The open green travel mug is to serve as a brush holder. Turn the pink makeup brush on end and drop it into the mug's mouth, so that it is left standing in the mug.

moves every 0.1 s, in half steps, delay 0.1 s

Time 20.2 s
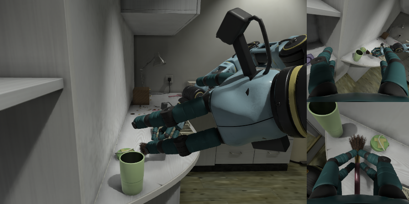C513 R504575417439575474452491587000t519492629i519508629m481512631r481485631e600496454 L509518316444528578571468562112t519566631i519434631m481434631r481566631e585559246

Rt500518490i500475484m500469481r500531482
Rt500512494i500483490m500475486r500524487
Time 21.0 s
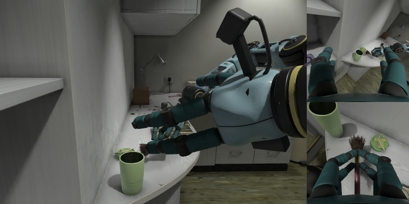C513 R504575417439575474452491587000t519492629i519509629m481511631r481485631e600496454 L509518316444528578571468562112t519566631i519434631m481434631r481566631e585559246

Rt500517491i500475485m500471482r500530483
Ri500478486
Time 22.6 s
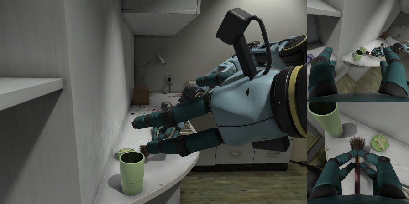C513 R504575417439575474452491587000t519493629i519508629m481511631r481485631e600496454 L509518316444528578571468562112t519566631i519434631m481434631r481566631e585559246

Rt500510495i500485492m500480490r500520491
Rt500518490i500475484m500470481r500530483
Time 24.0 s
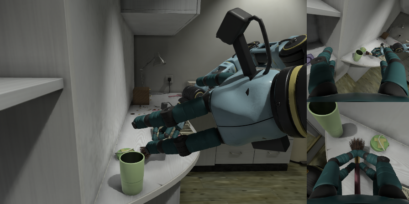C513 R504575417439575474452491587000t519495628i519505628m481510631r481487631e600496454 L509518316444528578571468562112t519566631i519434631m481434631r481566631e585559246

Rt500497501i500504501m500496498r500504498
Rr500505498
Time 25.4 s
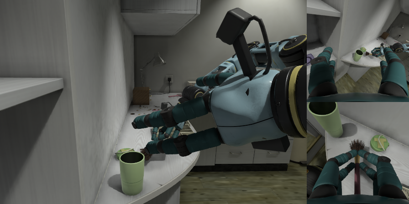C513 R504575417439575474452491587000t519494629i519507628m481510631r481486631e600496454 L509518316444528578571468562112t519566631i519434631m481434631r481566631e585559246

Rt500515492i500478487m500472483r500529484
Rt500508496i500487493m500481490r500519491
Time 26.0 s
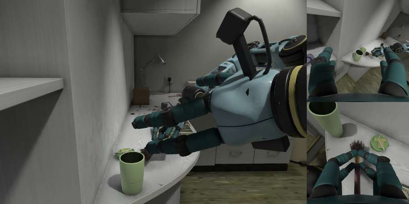C513 R504575417439575474452491587000t519493630i519507629m481511631r481486631e600496454 L509518316444528578571468562112t519566631i519434631m481434631r481566631e585559246

Rt500506497i500492496m500487494r500513495
Rt500514493i500480489m500476487r500524488
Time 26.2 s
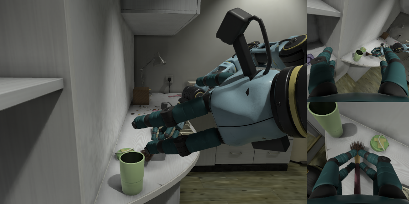C513 R504575417439575474452491587000t519492630i519508629m481511631r481486631e600496454 L509518316444528578571468562112t519566631i519434631m481434631r481566631e585559246

Rt500518490i500475484m500470481r500530482
Rt500512494i500483490m500479488r500521489
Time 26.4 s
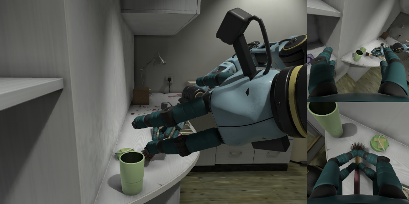C513 R504575417439575474452491587000t519495629i519505628m481504628r481493629e600496454 L509518316444528578571468562112t519566631i519434631m481434631r481566631e585559246

Rt500505498i500492496m500493496r500508496
Rt500492503i500509503m500505503r500495503
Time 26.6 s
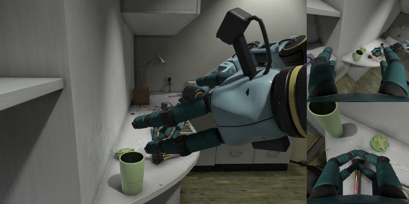C513 R504575417439575474452491587000t519495628i519505628m481503628r481493628e600496454 L509518316444528578571468562112t519566631i519434631m481434631r481566631e585559246

Rt500495502i500507503m500503503r500498502
Rt500496502r500499502
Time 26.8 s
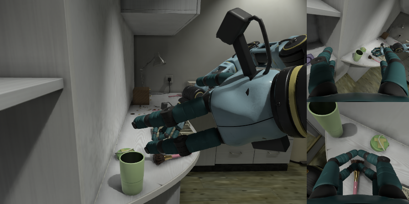C513 R504575417439575474452491587001t519491630i519508629m481506629r481491630e600496454 L509518316444528578571468562112t519566631i519434631m481434631r481566631e585559246

Rm500499501r500502501
Rt500501501i500500501r500503501
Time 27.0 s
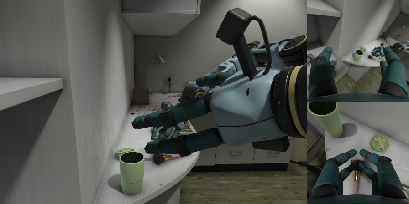C513 R504575417439575474452491587006t519489631i519512631m481506631r481491631e600496454 L509518316444528578571468562112t519566631i519434631m481434631r481566631e585559246

R503504499t500503500i500499500m500498500r500504500
R504518500500500496500t500500499i500500499m500498499r500502499
R505534502501500494500t500509495i500487493m500485492r500515492
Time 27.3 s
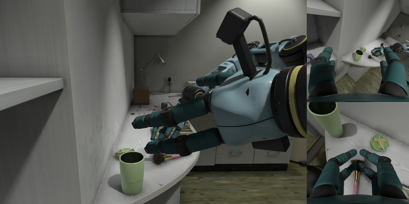C513 R504576417439575474452491587004t519491631i519511631m481506631r481492632e600496454 L509518316444528578571468562112t519566631i519434631m481434631r481566631e585559246

R509548509501500489500t500516491i500476486m500474484r500525484
R512552512501500489500t500518490i500473484m500470480r500530480
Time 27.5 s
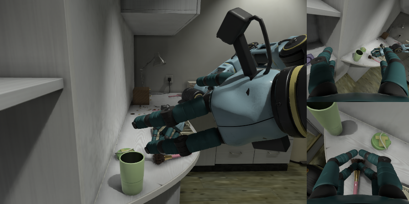C513 R504579418441576474452492587000t519494629i519507628m481505630r481494631e599497454 L509518316444528578571468562112t519566631i519434631m481434631r481566631e585559246

R515548516501500489500t500494503i500507504m500502501r500499501
R516542514t500497503i500504504m500502501r500500501
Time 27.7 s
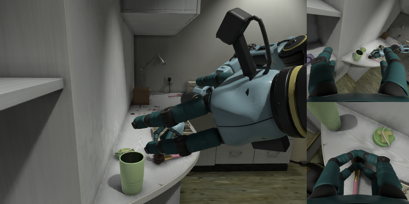C513 R505584419443578474451494587000t519495629i519505628m481504630r481494630e598498453 L509518316444528578571468562112t519566631i519434631m481434631r481566631e585559246

R517536512i500503503
R513530510501500498500t500502501i500499501m500501500r500499500
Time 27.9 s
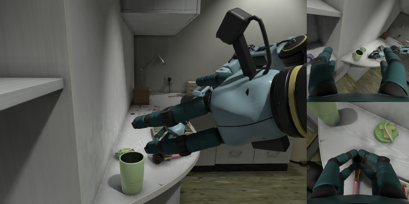C513 R507587420445579474451495587001t519492631i519509631m481507631r481492632e597500453 L509518316444528578571468562112t519566631i519434631m481434631r481566631e585559246

R511530509i500497500
R509530509t500491500i500508500m500509499r500492499
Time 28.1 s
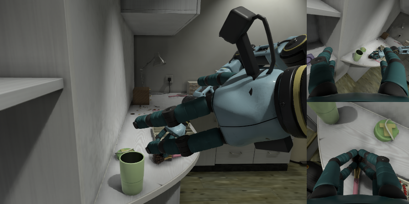C513 R507588420444579474451494587000t519493632i519509631m481509632r481490632e597500453 L510518315444527578571468562112t519566631i519434631m481434631r481566631e585559246

R508530506t500486500i500513500m500514499r500487499
Rm500515500r500485500
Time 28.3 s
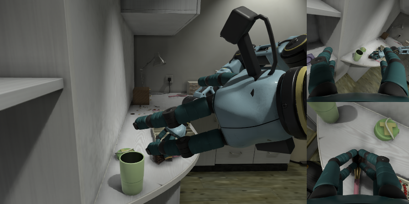C513 R508589421445579474451494587007t519489632i519511631m481512630r481489630e597500453 L510518315444527578571468562112t519566631i519434631m481434631r481566631e585559246

Ri500507500m500511500r500489500
Rm500503500r500497500
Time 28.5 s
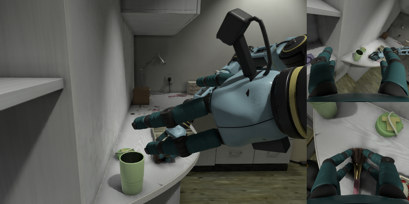C513 R508592422446580474451495587023t519480632i519519631m481522631r481478631e596501453 L509518316444528578571468562112t519566631i519434631m481434631r481566631e585559246

Rt500500499i500500499m500497500r500501500
R500496496i500499499
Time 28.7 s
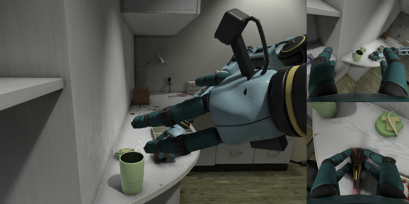C513 R508592422446580474451495587025t519479632i519521631m481525631r481477631e596501453 L509518316444528578571468562112t519566631i519434631m481434631r481566631e585559247

R488496492i500499500m500496500r500503501
R483498490
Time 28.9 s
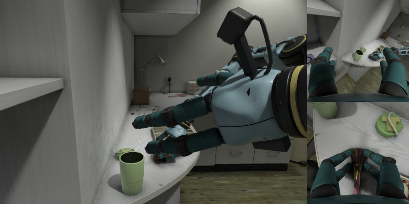C513 R508592421446580474451495587024t519480631i519520631m481522631r481478631e596501453 L509518316444528578571468562112t519566631i519434631m481434631r481566631e585559246

R484498491
Rr500501500
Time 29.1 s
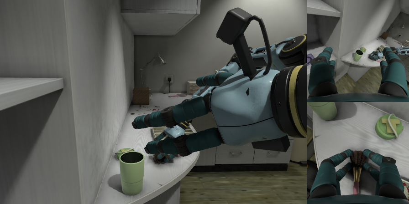C513 R506592421446580474451495587024t519480631i519520631m481520631r481479631e595502453 L509518316444528578571468562112t519566631i519434631m481434631r481566631e585559246

hold
hold
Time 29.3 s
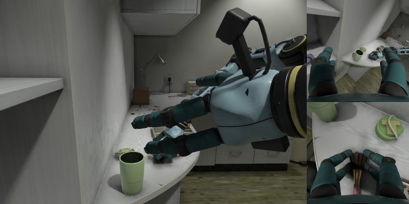C513 R506592420446580474451495587024t519480631i519520631m481520631r481480631e594502453 L509518316444528578571468562112t519566631i519434631m481434631r481566631e585559246

hold
hold
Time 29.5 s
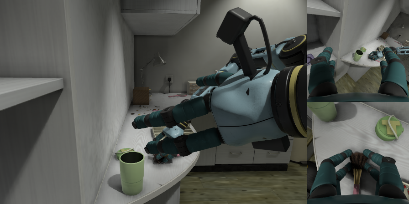C513 R506592420445580474451495587024t519480631i519520631m481520631r481480631e594502453 L509518316444528578571468562112t519566631i519434631m481434631r481566631e585559246

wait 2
R503500499
hold
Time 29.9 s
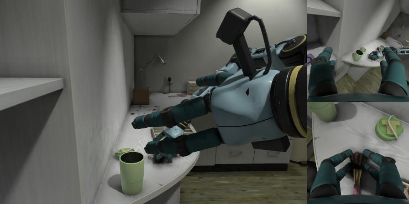C513 R506592420445580474451495587024t519480631i519520631m481520631r481480631e594502453 L509518316444528578571468562112t519566631i519434631m481434631r481566631e585559246

hold
hold
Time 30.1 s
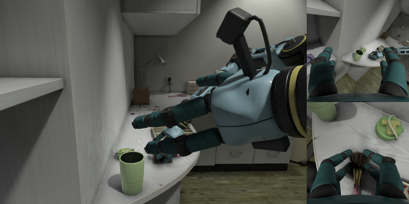C513 R506592420445580474451495587024t519480631i519520631m481520631r481480631e594503453 L509518316444528578571468562112t519566631i519434631m481434631r481566631e585559246

R513496501500502500500
R523492506501506498500
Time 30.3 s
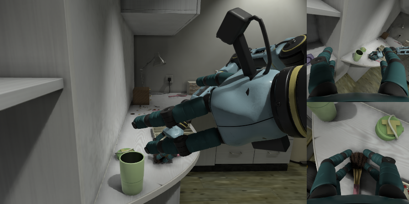C513 R506592420445580474451495587024t519480631i519520631m481520631r481480631e594503453 L509518316444528578571468562112t519566631i519434631m481434631r481566631e585559246

R535492514501508498500
R542494515501508498500
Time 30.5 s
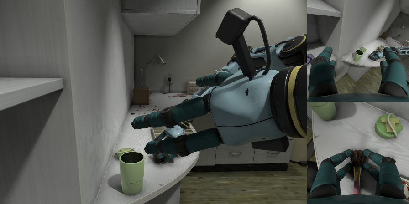C513 R508592421445580475453495588024t519480631i519520631m481520631r481480631e596501453 L509518316444528578571468562112t519566631i519434631m481434631r481566631e585559246

R539500516503506499500
R533504510501506498500
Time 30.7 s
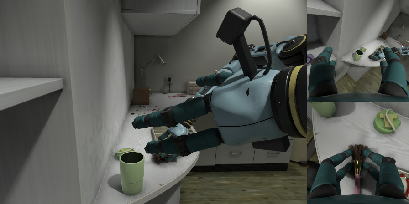C513 R511591423445580477455495589024t519480631i519520631m481520631r481480631e598499453 L509518316444528578571468562112t519566631i519434631m481434631r481566631e585559246

hold
hold
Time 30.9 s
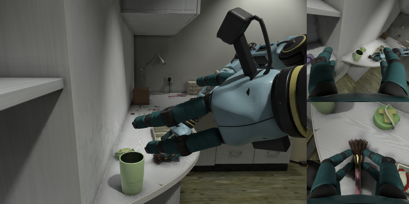C513 R514592424445581478456495590024t519480631i519520631m481520631r481480631e599498454 L509518316444528578571468562112t519566631i519434631m481434631r481566631e585559246

hold
R503498499t500504500i500495500m500496500r500506500
hold
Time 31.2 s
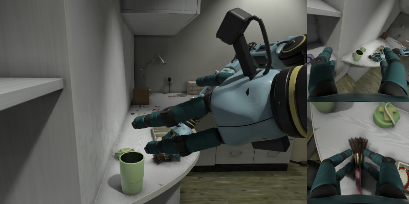C513 R514592424445581478457495590024t519480631i519520631m481520631r481480631e600497454 L509518316444528578571468562112t519566631i519434631m481434631r481566631e585559246

Rt500504500i500495500m500496500
Rt500504500i500495500m500496500r500506500
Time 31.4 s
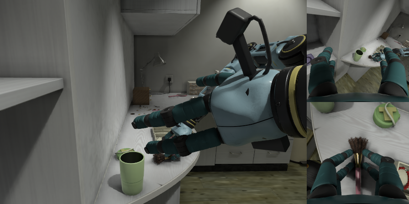C513 R514592424445581478457495590018t519483631i519517631m481518631r481484631e600497454 L509518316444528578571468562112t519566631i519434631m481434631r481566631e585559246

Rt500504500i500495500m500496500r500506500
Rt500504500i500495500m500496500r500506500
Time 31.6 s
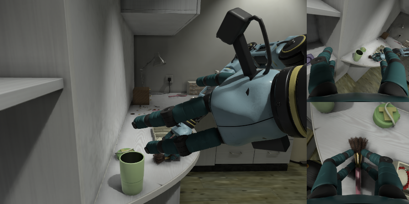C513 R514592424445581478457495590013t519485631i519514631m481516631r481486631e600497454 L509518316444528578571468562112t519566631i519434631m481434631r481566631e585559246

Rt500504500i500495500m500501500r500500499
Rt500504501i500495500
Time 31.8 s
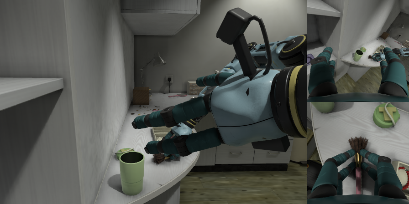C513 R514592424445581478457495590008t519487631i519511631m481515631r481488632e600497454 L509518316444528578571468562112t519566631i519434631m481434631r481566631e585559246

Rt500504500i500495500m500500499
Rt500505500i500496500
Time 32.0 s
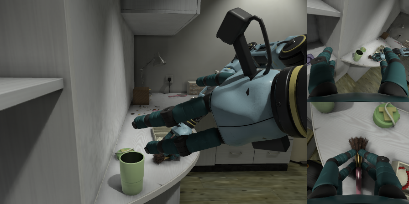C513 R514592424445581478457495590002t519490631i519508631m481516631r481487631e600497454 L509518316444528578571468562112t519566631i519434631m481434631r481566631e585559246

Rt500502499i500497499m500496499r500504499
Rt500508496i500487493m500485495r500514494
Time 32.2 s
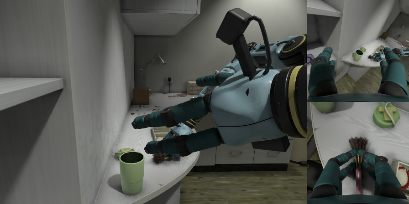C513 R514592424445581478457495590000t519492631i519506631m481516631r481487631e600497454 L509518316444528578571468562112t519566631i519434631m481434631r481566631e585559246

Rt500510495i500484491m500482493r500517493
Rt500503499i500495497m500494498r500506498
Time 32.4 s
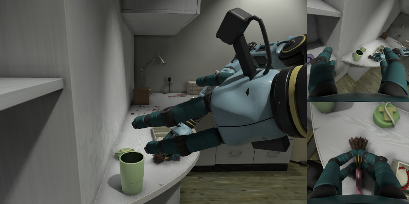C513 R514592424445581478457495590000t519493631i519505631m481515631r481488631e600497454 L509518316444528578571468562112t519566631i519434631m481434631r481566631e585559246

Rt500501500i500497499m500497499r500504499
Rt500500499i500498499
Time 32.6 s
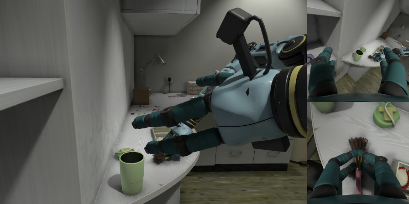C513 R514592424445581478457495590000t519493630i519505630m481514631r481488631e600497454 L509518316444528578571468562112t519566631i519434631m481434631r481566631e585559246

hold
Rt500501499r500505498
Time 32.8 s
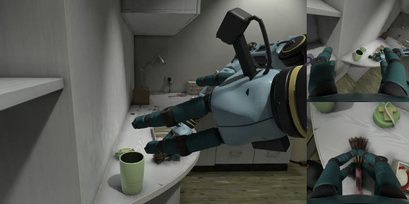C513 R514592424445581478457495590000t519492630i519506631m481515631r481487631e600497454 L509518316444528578571468562112t519566631i519434631m481434631r481566631e585559246

hold
hold
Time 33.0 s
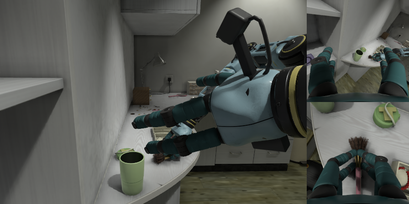C513 R514592424445581478457495590000t519492630i519505630m481515631r481487631e600497454 L509518316444528578571468562112t519566631i519434631m481434631r481566631e585559246

hold
Rt500503499i500497498
Re492494498 Le499500502
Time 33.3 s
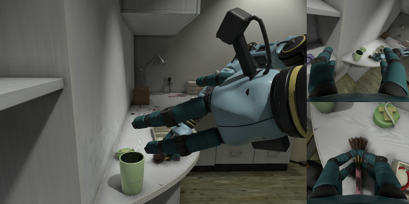C513 R514592424445581478457495590000t519492630i519505630m481515631r481488631e600497454 L509518316444528578571468562112t519566631i519434631m481434631r481566631e585559246

R503498499502500501500
R503496499i500497499
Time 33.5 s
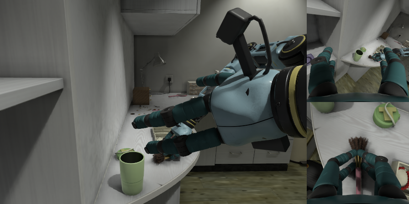C513 R514592424445581478457495590000t519492630i519506630m481515631r481488631e599497454 L509518316444528578571468562112t519566631i519434631m481434631r481566631e585559246

R500478496t500502500e498480499 Le499500502
R499456493498500504500
